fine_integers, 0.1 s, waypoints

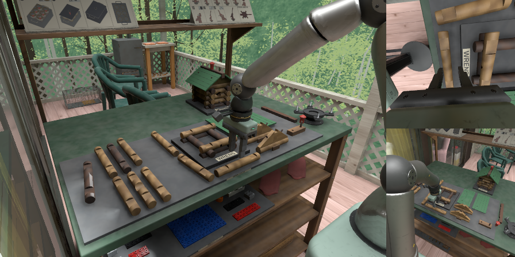R 453 131 71, 1 0 -100, 100 0 1, 37. Camera -55 643 504, 75 -50 -44, -55 -83 0
45258,13073,7149,22194,22185,120,3653

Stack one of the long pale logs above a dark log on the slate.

44262,13014,6749,22201,22215,59,3653
